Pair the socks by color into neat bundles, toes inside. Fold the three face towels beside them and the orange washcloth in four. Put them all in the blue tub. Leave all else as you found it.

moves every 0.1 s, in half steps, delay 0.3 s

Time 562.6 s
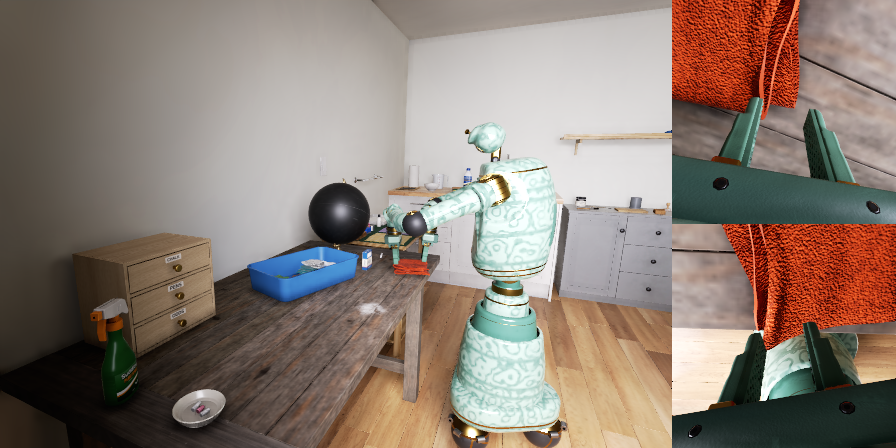C512 R604619650491600503516499599036e633571716 L573624646508600499473501404040e575565575

R547476579502476495504e541490580 L530498534496496506504
R551476587502474495500e548486581 L535500541495498507500
R552478590502474495500e557484586 L540500547494498505503
R553478592502476495500e565484584 L542500551494496505500
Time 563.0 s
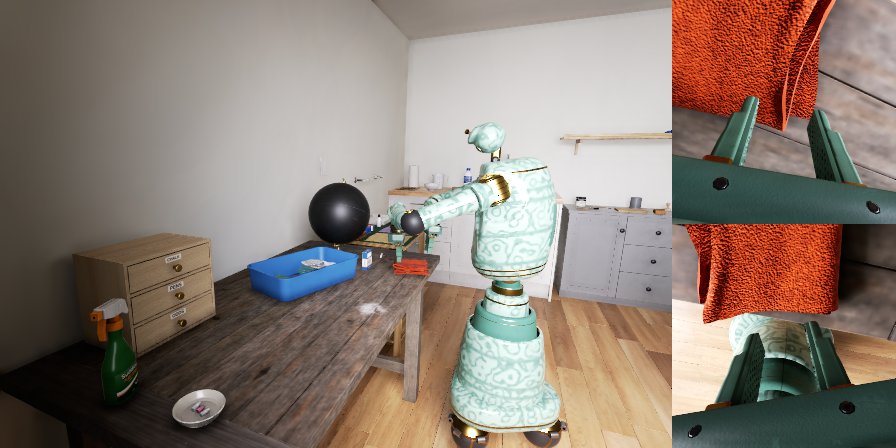C512 R613613665492600500500500600040e640569734 L578624652505600497475498403047e574565582

R552480590502476495504e573486578 L539500550495496507504
R550482585501474493500e578488569 L535502545496498506500
R546484578501474493500 L530504539495498504500
R540488570502478495500 L524504531495498503500
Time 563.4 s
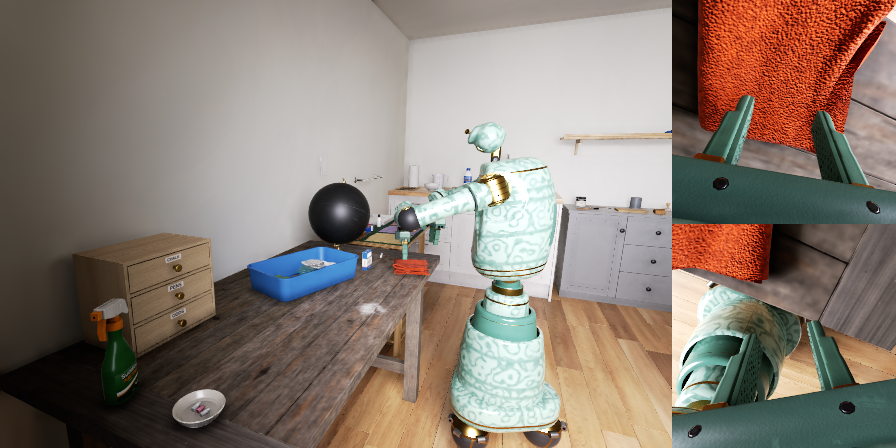C512 R625609685494600499481500598044e654566752 L586624663500600492478492403054e575564596

R536490565503482496500 L518504524496498502500
R535490559501484497500 L516506519496498502500
R532490553500486496500 L515510517496498502500
R529494551502486495500 L511512514496498500500
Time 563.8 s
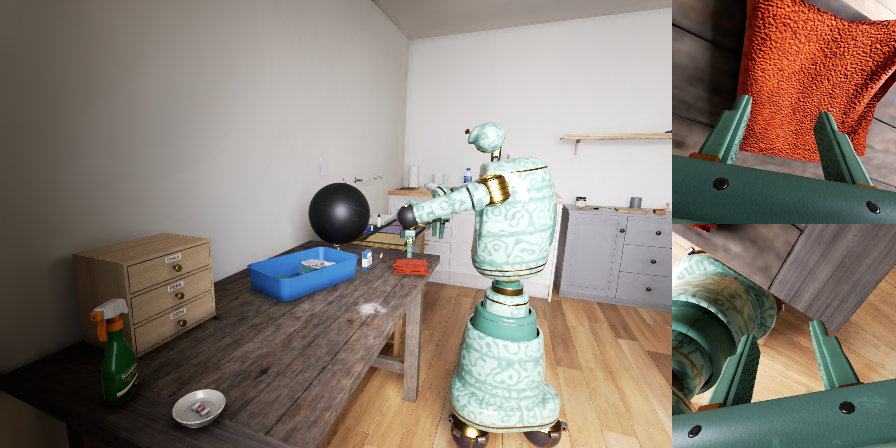C512 R633606701497600499464500593044e671563763 L591625670498599489479488403054e577564607

R523496544503486496500e550494516 L507512510496498500500
R514496524 L504506505
R506498508
hold
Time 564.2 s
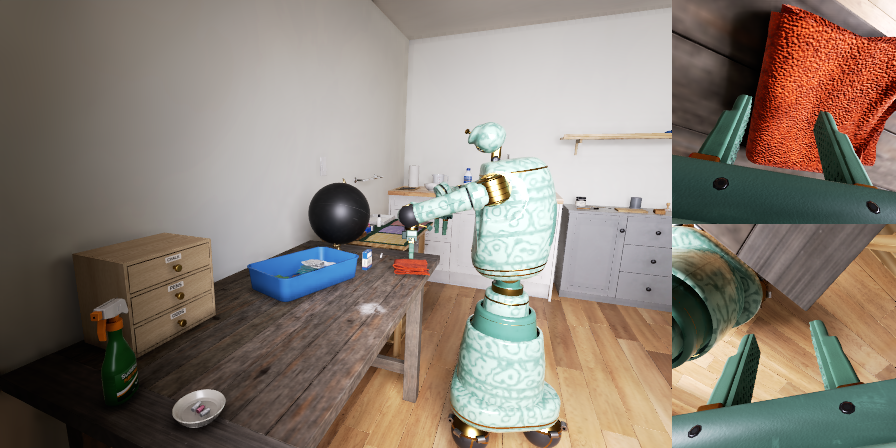C512 R640605712500600499454500589044e684560768 L593628673497599485481485403054e579565612

hold
R500500500500498500500 L501512497
L500524496
L500526496
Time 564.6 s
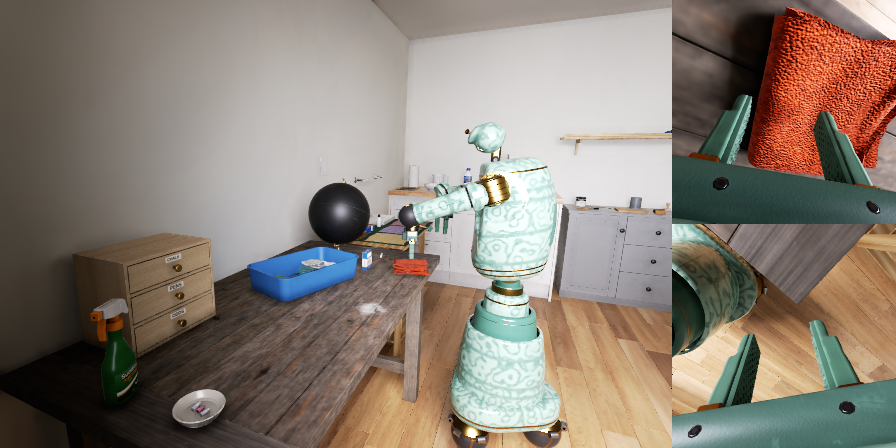C512 R640604713500600500454500589044e685560768 L594628674497599485481485403054e579565612

R501498497 L500524496
L501518497
L502512499
L502510499
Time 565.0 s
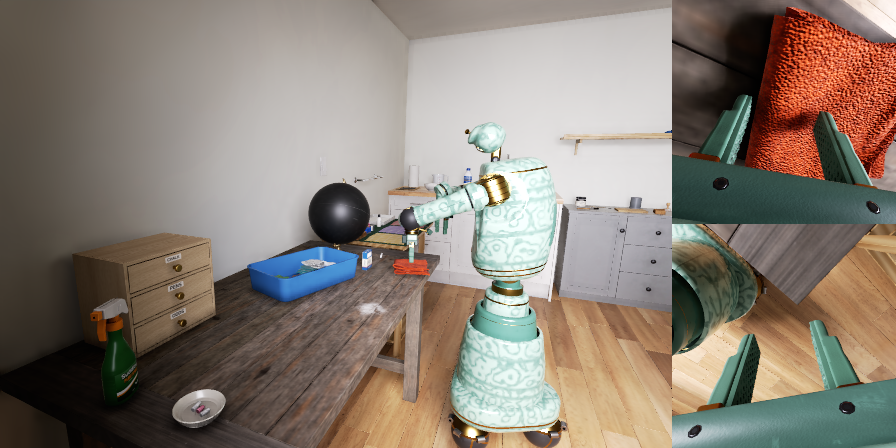C512 R640604713500600500453500588044e685560768 L594633673497599485481485403054e580569612

L502510499
hold
hold
L501504497500500500496
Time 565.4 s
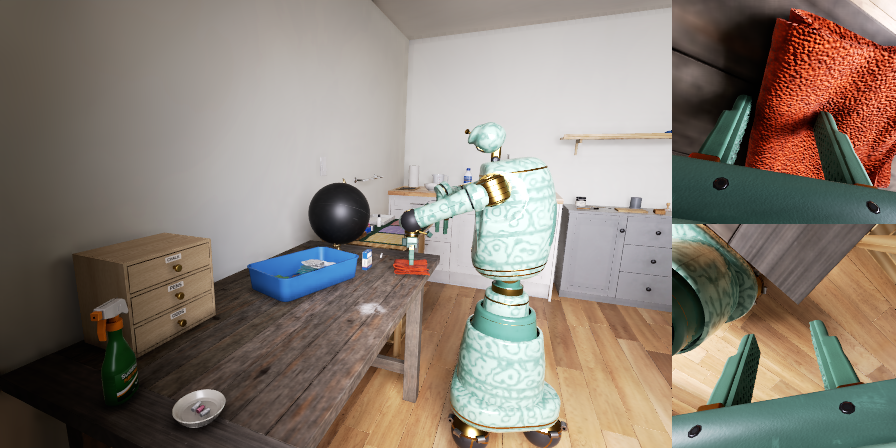C512 R640604713500600500453500588044e685560768 L594635673497599485481484403054e581570612

hold
L502504499502500499495
hold
L501504502502500499497
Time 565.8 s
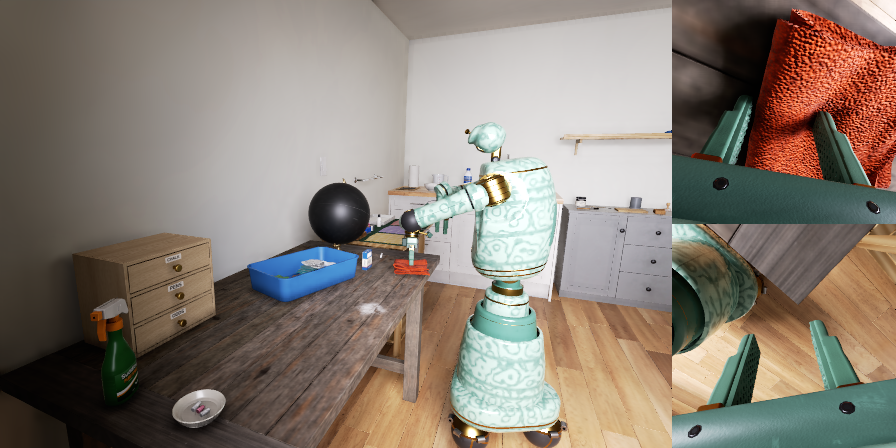C512 R640604713500600500453500588044e685560768 L594635672497599484481484403051e581570612

hold
L500504500502500499496
hold
L500504500502500499497
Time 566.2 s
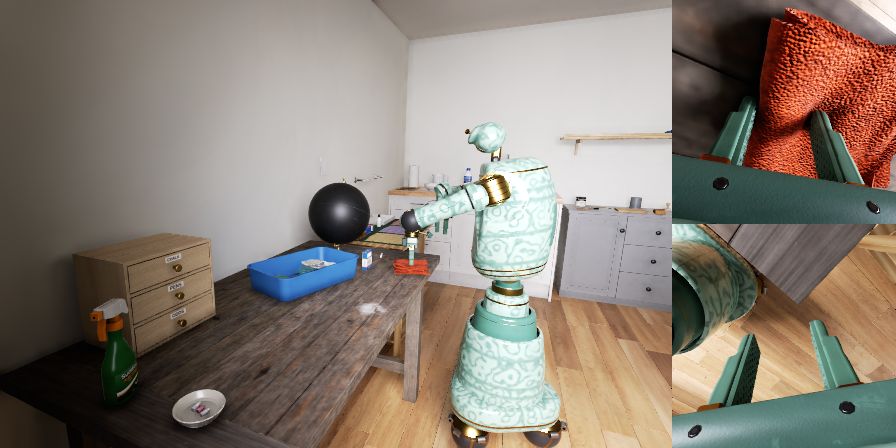C512 R640604713500600500453500588044e685560768 L594635672497599484481484403045e581570612

hold
L501504502503500501496
hold
L502504499502500499497
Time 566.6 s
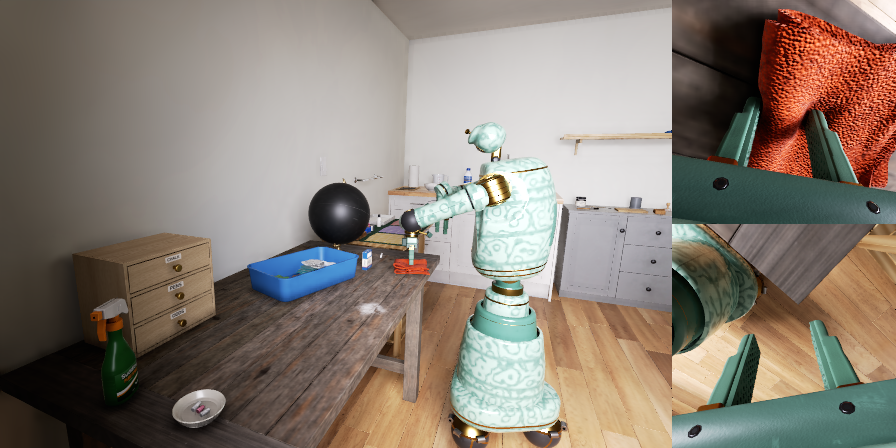C512 R640604713500600500453500588044e685560768 L594635672497599484481484403039e581570612

hold
L501506502502500499496
hold
L502506499500500500496
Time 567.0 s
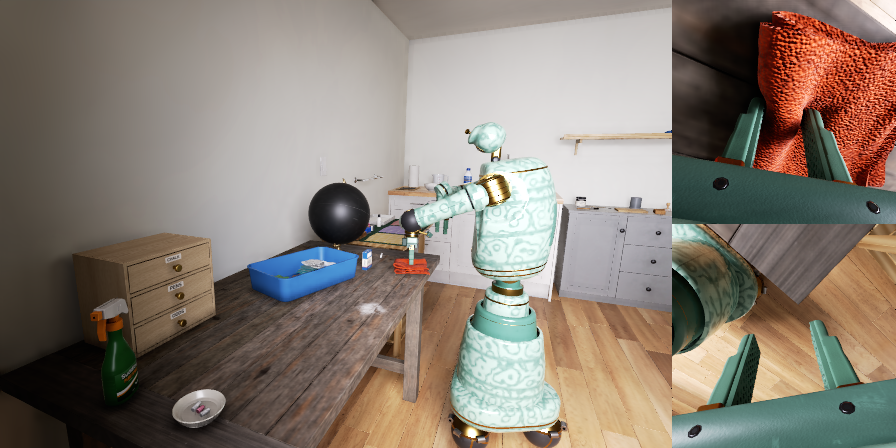C512 R640604713500600500453500588044e685560768 L594635672497599484481484403033e581570612

hold
L501506502502500499496
hold
L502506499502500499496
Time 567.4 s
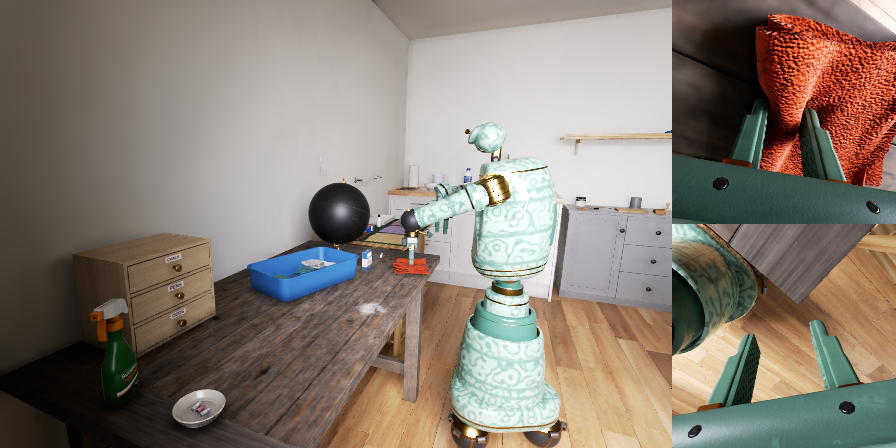C512 R640604713500600500453500588044e685560768 L594635672497599484481484403027e581570612

hold
L502506499502500499496
hold
L501506502502500499496
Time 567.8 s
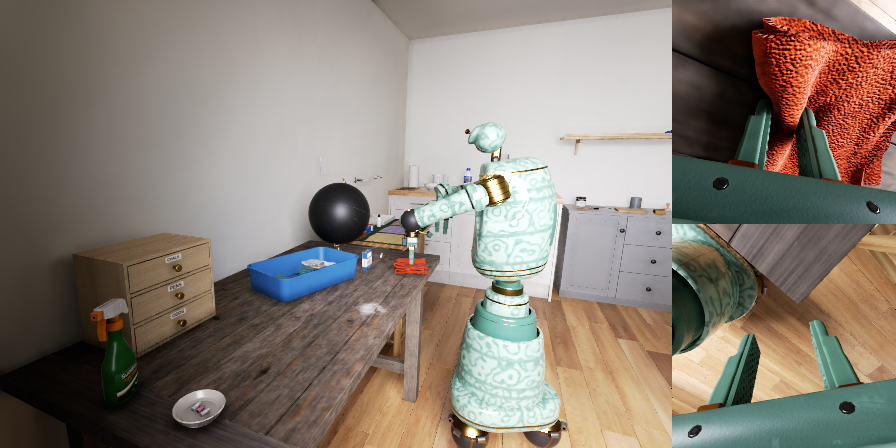C512 R640604713500600500453500588044e685560768 L594635672497599484481484403022e581570612

hold
L502508499500500500496
L502508499
L502506499502500499496
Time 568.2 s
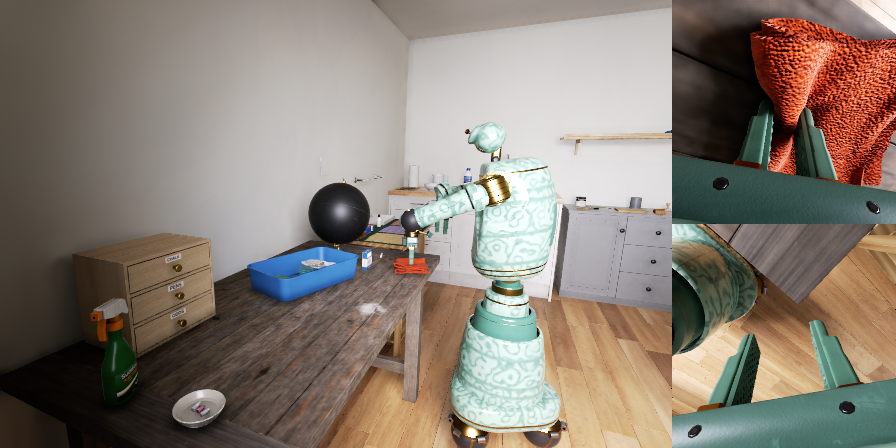C512 R640604713500600500453500588044e685560768 L594635673497599485481484403018e581570612

hold
L502508499502500499505
hold
hold
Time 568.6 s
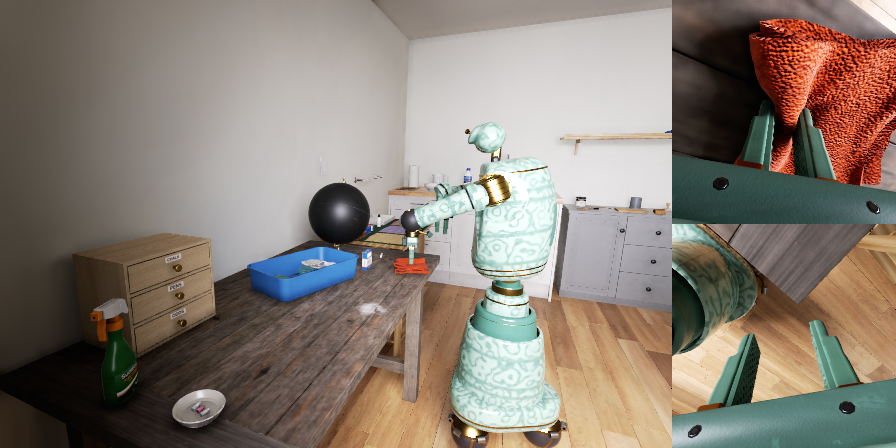C512 R640604713500600500453500588044e685560768 L594635672497599485481484403017e581570611

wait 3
L500490496497500499500
L499472489494502501500
L497460484494502501505
L495450480494502501500
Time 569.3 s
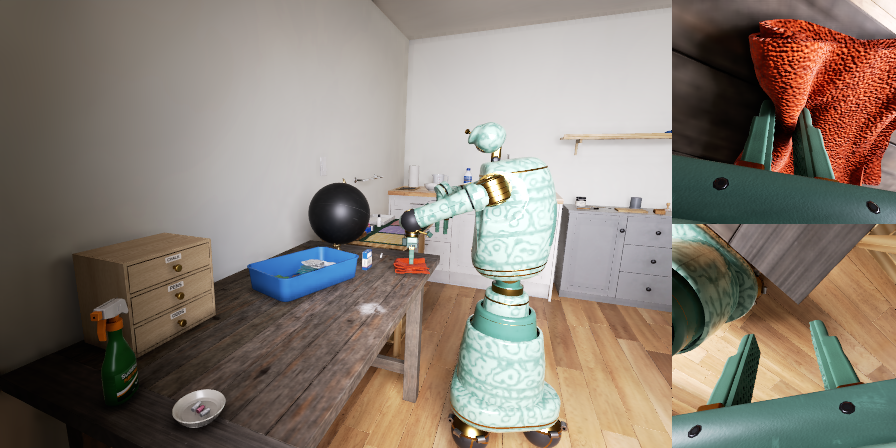C512 R640604713500600500453500588044e685560768 L594634672497599484481484403015e580569612

L495444476492506502500
L493438472490508503500
L488432466490510503500
L486428462492510502500
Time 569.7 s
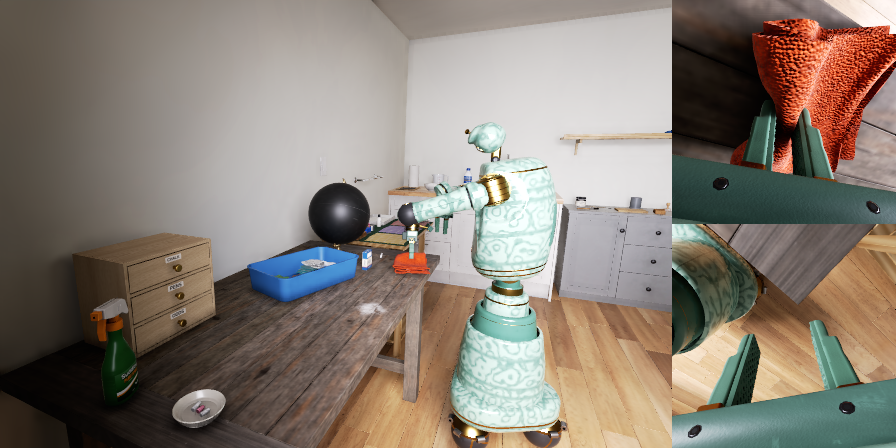C512 R640604713500600500453500588044e685560768 L593624668495598480478479405014e577561611

L485428459492510502500
L481430460490510503500e486444476
L477434462492512502500
L477436462496516500500
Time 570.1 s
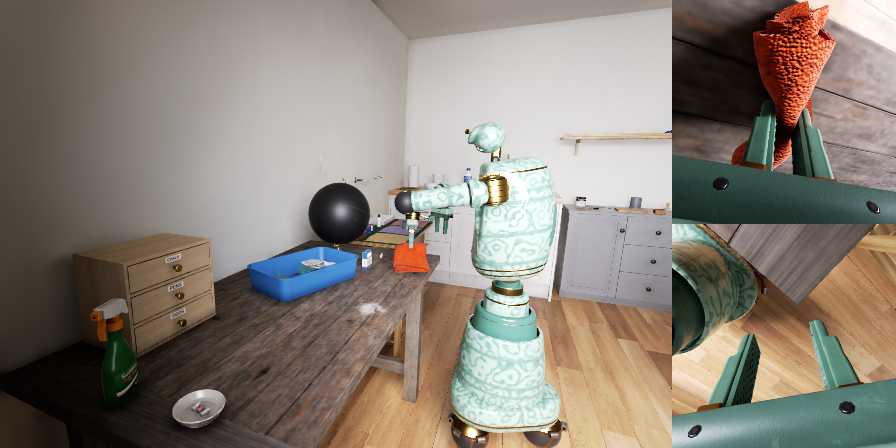C512 R640604713500600500453500588044e685560768 L590609660492597475472474407014e572547606

L475438461498518501500
L472440460498518501500
L471442458496518502505
L469444459496516502500
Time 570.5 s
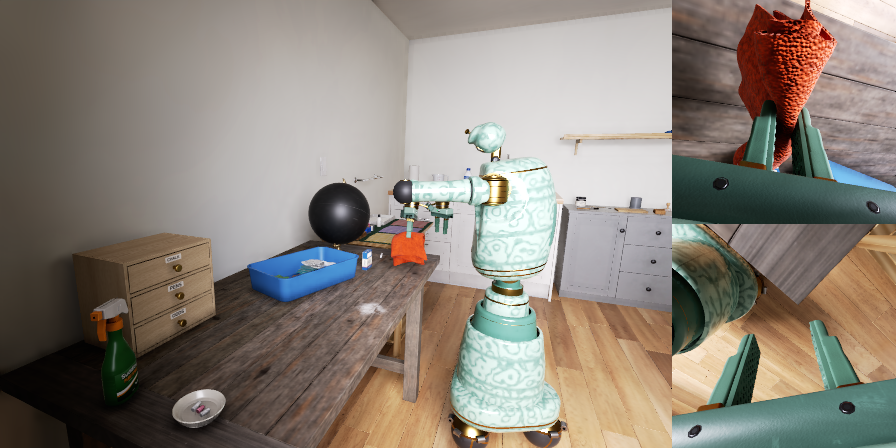C512 R640604713500600500453500588044e685560768 L585595652488596474463471412014e570537598

L468446457498516501500
L466446457498518501500
L463448456498518501500
L465454459498516501500e508468452
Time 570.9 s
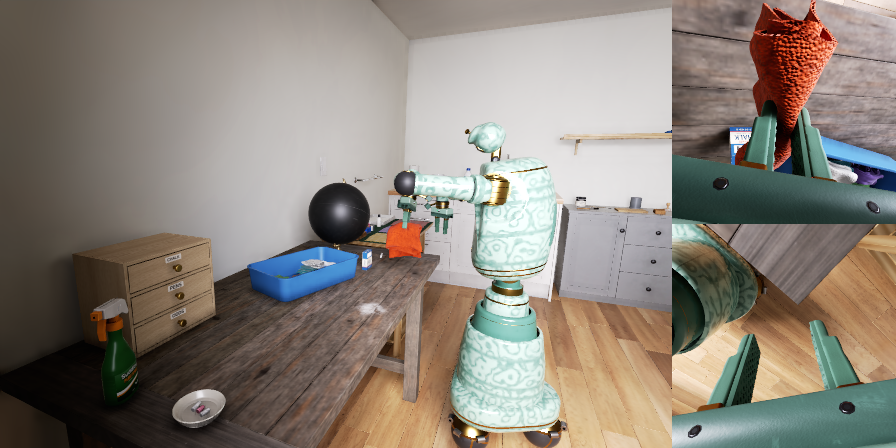C512 R640604713500600500453500588044e685560768 L578583643485595474453470417013e569529588

L479472475
hold
R501500502 L499498498
hold
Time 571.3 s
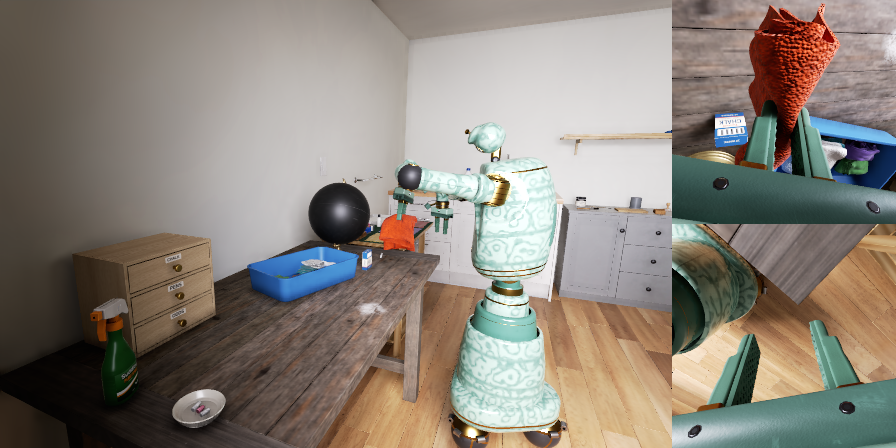C512 R640604712500600500453500588044e685560768 L571574635482595476444470423013e571523578

L500500500499502498500
hold
hold
L502498499
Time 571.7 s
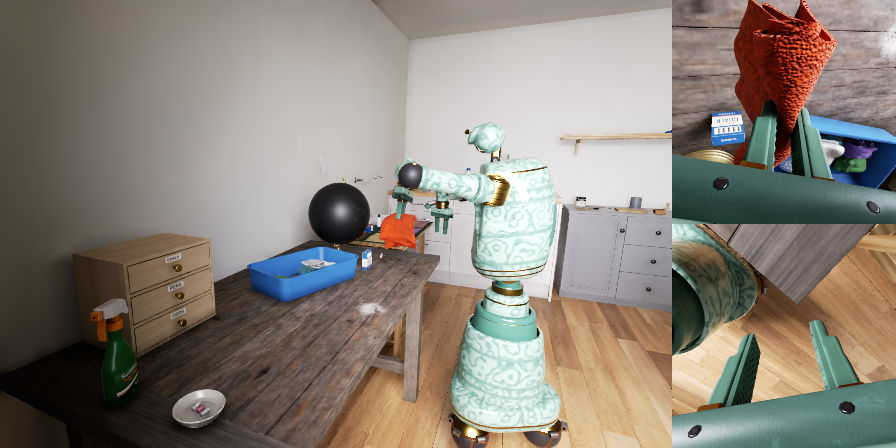C512 R640604713500600500453500588044e685560768 L571574635482595475444470423013e571523578

hold
hold
hold
hold
